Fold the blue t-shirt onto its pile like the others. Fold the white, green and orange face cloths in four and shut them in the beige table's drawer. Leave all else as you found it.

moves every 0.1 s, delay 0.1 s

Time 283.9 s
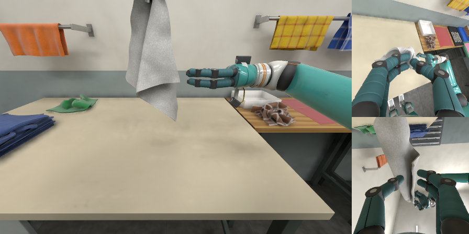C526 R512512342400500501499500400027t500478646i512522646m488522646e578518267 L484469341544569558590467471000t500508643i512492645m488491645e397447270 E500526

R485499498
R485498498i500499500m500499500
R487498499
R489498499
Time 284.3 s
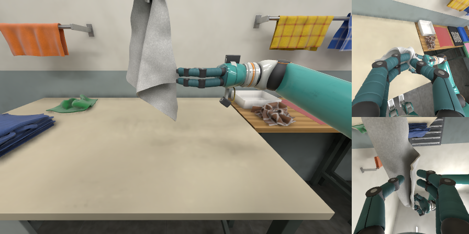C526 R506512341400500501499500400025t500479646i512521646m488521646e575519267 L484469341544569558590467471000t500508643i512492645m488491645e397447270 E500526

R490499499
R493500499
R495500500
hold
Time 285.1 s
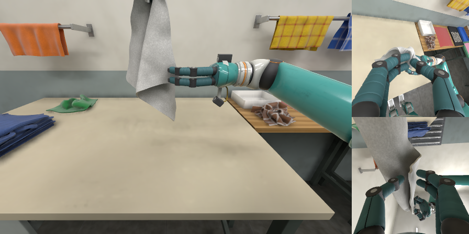C526 R501511341400500501499500400025t500479646i512520646m488520646e573519267 L484469341544569558590467471000t500508643i512492645m488491645e397447270 E500526

hold
hold
hold
hold
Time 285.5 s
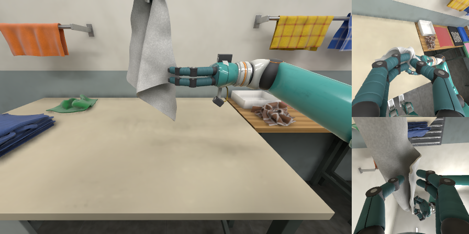C526 R502511341400500501499500400025t500479646i512520646m488520646e573519267 L484469341544569558590467471000t500508643i512492645m488491645e397447270 E500526

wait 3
Rt500501500
Rt500506498i500496499m500497499
Rt500503500i500497500m500497500
Rt500507498i500495499m500495499
Rt500502501i500498501m500498501
Rt500504498i500497499m500497499
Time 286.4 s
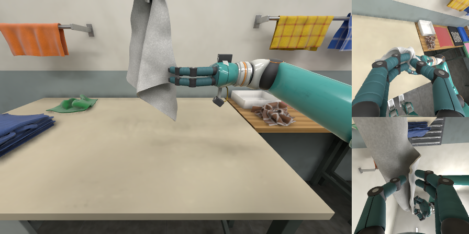C526 R502511341400500501499500400016t500484645i512517646m488517646e573519267 L484469341544569558590467471000t500508643i512492645m488491645e397447270 E500526

Rt500510496i500492497m500492497
Rt500502499i500498499m500498499
Rt500505499i500496499m500496499
Rt500495503i500503502m500503502
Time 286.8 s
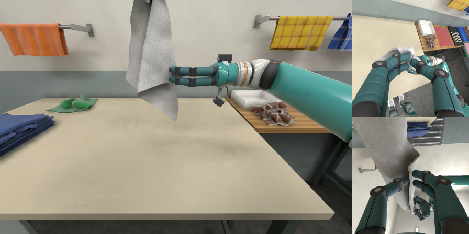C526 R502511341400500501499500400005t500490643i512512644m488512644e573519267 L484469341544569558590467471000t500508643i512492645m488491645e397447270 E500526

Rt500505498i500496499m500496499
Rt500513494i500489496m500490496
Rt500520489i500484493m500484493
Rt500519489i500484493m500484493
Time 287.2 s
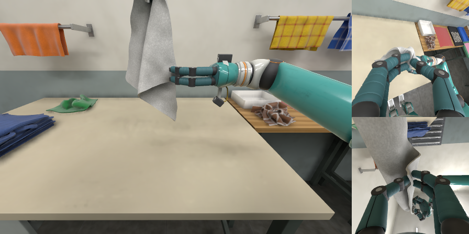C526 R501511341400500501499500400000t500493642i512509644m488510644e573519267 L484469341544569558590467471000t500508643i512492645m488491645e397447270 E500526

Rt500519489i500484493m500483493
Rt500520489
Rt500520488i500484492m500483492
Rt500521488i500483492m500482492
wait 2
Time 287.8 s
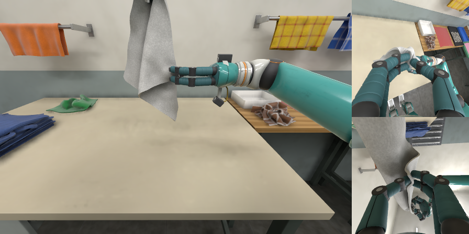C526 R501511341400500501499500400000t500493642i512509644m488510645e573519267 L484469341544569558590467471000t500508643i512492645m488491645e397447270 E500526

hold
hold
Rm500482491
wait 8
R503499500500500497500 L497501500499500499500
R506497500500500494500 L495502500498500497500
R509495500501500491500 L492503500497499496500
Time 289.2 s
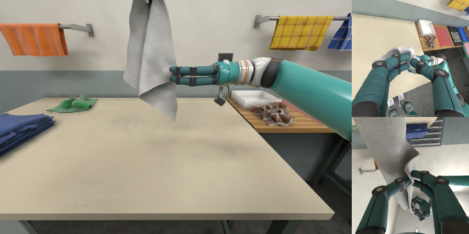C526 R502511341400503501499500400000t500493642i512509644m488509645e573519267 L484469341545569557589465472000t500508643i512492645m488491645e396447270 E500526

R510494500501500488500 L490505500495499495500
R512493500501500487500 L490506500495499494500
R511493500501500487500 L491507501495499494500
R511493500501500487500 L492507500495499494500
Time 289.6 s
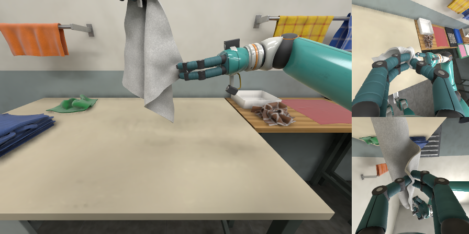C526 R507509341402521501499502400000t500493642i512509644m488509645e580515269 L480472341549569553587457476000t500508643i512492645m488491645e393450268 E500526

R510492500502500487500 L492507500495499495500
R509491500502500487500 L493508500495499495500
R509491500501500487500 L494509500495499494500
R509491500501501487500 L494509500495499494500
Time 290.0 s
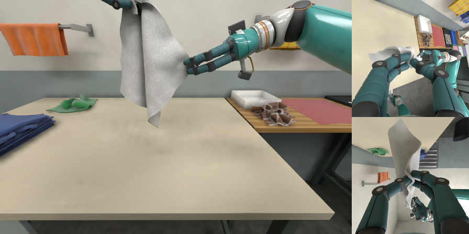C526 R512506341408540502499504400000t500493642i512509644m488509645e585508271 L477475340554569549583448481000t500508643i512492645m488491645e390453266 E500526

R508491499502501487500e511481506 L495509500495499494500
R508489499503501488500e511480506 L496511500494499494500
R508489499503501488500 L496512500494499493500
R508489499503501488500 L496514499494499493500
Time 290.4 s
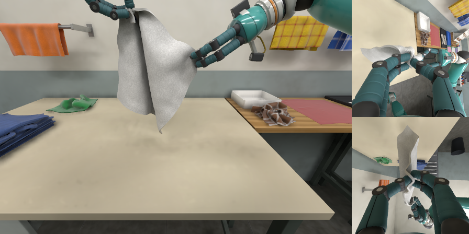C526 R516502341418556506499508400000t500493642i512509644m488509645e590500274 L475480340560567544578439487000t500508643i512492644m488491645e388457265 E500526

R508487499504501487500 L496515499493499493500
R507486498504501487500 L497514500493500493500
R506486498504502488500 L498515500494500493500
R505486498504502488500 L498516499494499493500
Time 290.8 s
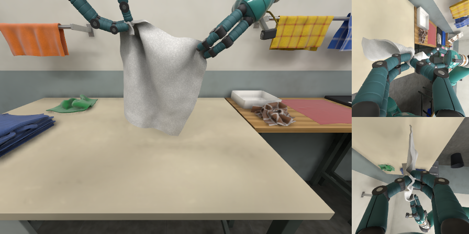C526 R519497340430571511499514401000t500493642i512509644m488509645e592492276 L473486340567564538571430495000t500508643i512492644m488492645e386462264 E500526

R503486498504501488500 L498516499494499493500
R501485498504501489500 L499515499493500493500
R499485498505502490500 L500516499492500492500
R498485498506503490500 L502516500492500492500
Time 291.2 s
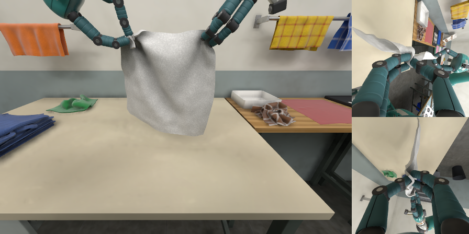C526 R521491339444581518499521402000t500493642i512508644m488509644e592484278 L473493339573560532563422503000t500507643i512492644m488492645e385468263 E500526

R497485497505502491500 L504517500491500491500
R495483498505502492500 L506517499491501491500e504515502
R494483498506503492500 L507517499491501491500
R492483498506503491500 L509516500491500491500
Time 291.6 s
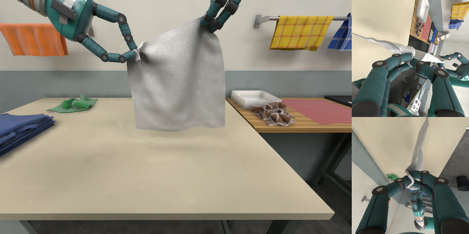C526 R519484339456586527498529404000t500493642i512508644m488509644e591476280 L475501339581554524552416514000t500507643i512493644m488492645e386475264 E500526

R491484498505502492500 L510517500491500491500
R492485498505502493500 L510515499493501492500
R493488499504502494500 L508512499494501494500
R494491499502501496500 L506508500496500495500
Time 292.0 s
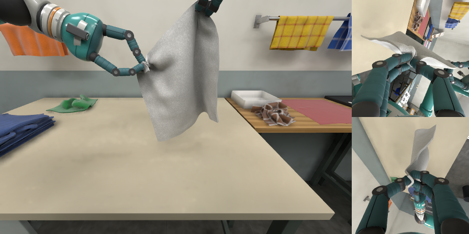C526 R516477338467588535499537407000t500493642i512508644m488508644e587469282 L480507338588545517541412524000t500507643i512493644m488493644e389484265 E500526

R495494499502501498500 L504506500497500497500
R498497500501500499500
L501501500
hold
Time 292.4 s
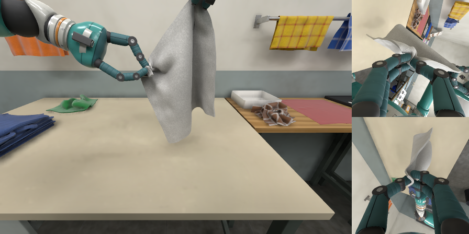C526 R515475338470588537499539408000t500493642i512508644m488508644e584466283 L481509338589543515538412527000t500507643i512493644m488493644e391487266 E500526

Ri500483492
hold
hold
Rt500521487
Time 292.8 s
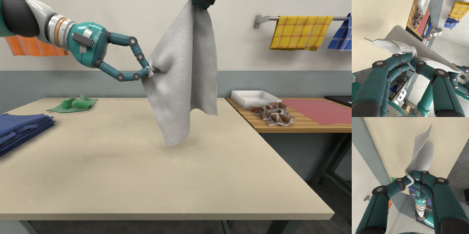C526 R515475338470588537500539408000t500493642i512508644m488508644e584466283 L481509338589543515538412527000t500507643i512493644m488493644e391487266 E500526

hold
hold
hold
hold
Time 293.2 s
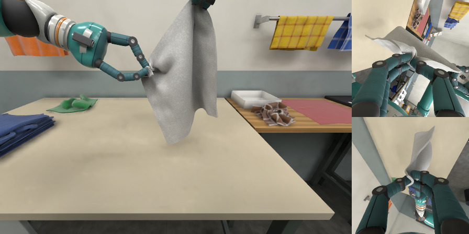C526 R515475338470588537500539408000t500493642i512508644m488508644e584466283 L481509338589543515538412527000t500507643i512493644m488493644e391487266 E500526

hold
hold
hold
hold
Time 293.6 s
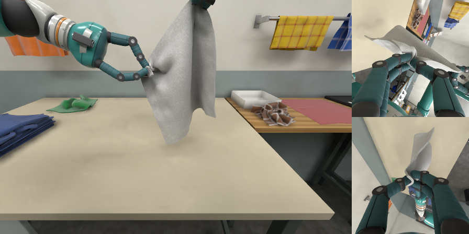C526 R515475338470588537500539408000t500493642i512508644m488508644e584466283 L481509338589543515538412527000t500507643i512493644m488493644e391487266 E500526

hold
hold
hold
hold
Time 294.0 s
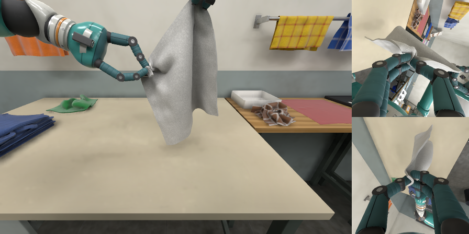C526 R515475338470588537500539408000t500493642i512508644m488508644e584466283 L481509338589543515538412527000t500507643i512493644m488493644e391487266 E500526

hold
hold
hold
hold
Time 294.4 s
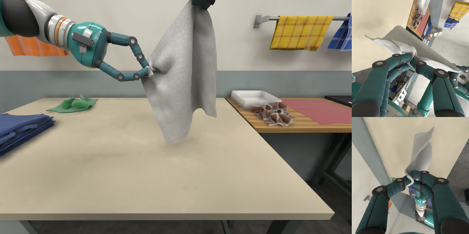C526 R515475338470588537500539408000t500493642i512508644m488508644e584466283 L481509338589543515538412527000t500507643i512493644m488493644e391487266 E500526

Lt500479488i500515493
Lt500481490i500514495m500513494
Lt500483491i500513495m500512494
Lt500488494i500509497m500508496
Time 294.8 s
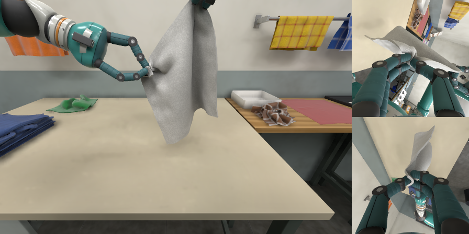C526 R515475338470588537500539408000t500493642i512508644m488508644e584466283 L481509338589543515538412527000t500507643i512493644m488493645e391487266 E500526

Lt500500499i500499500m500499500
Lt500508502i500493502m500493502
Lt500509502i500492502m500492502
Lt500509503i500492503m500492502
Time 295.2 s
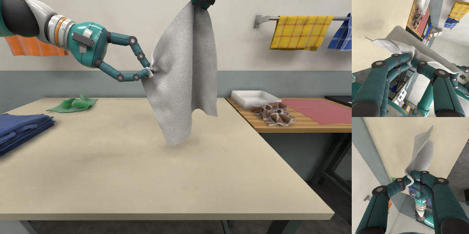C526 R515475338470588537500539408000t500493642i512508644m488508644e584466283 L481509338589543515538412527005t500511644i512490645m488489646e391487266 E500526

Lt500506501i500493501m500494501
Li500496500m500496500
hold
hold
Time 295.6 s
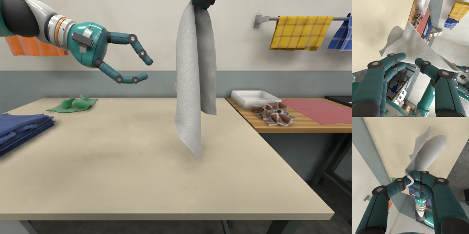C526 R515475338470588537500539408000t500493642i512508644m488508644e584466283 L481509338589543515538412527019t500519646i512482647m488482647e391487266 E500526

Lt500503500i500497500m500497500
hold
hold
hold
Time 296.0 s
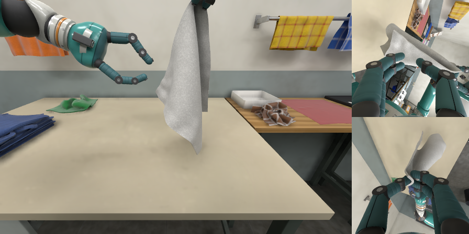C526 R515475338470588537500539408000t500493642i512508644m488508644e584466283 L481509338589543515538412527024t500521646i512480646m488480647e391487266 E500526

L500500500499500499500t500503500i500497500m500497500
L500500500498499499500
L500500500496499499500t500502500i500498500m500498500
L499500500493499498500
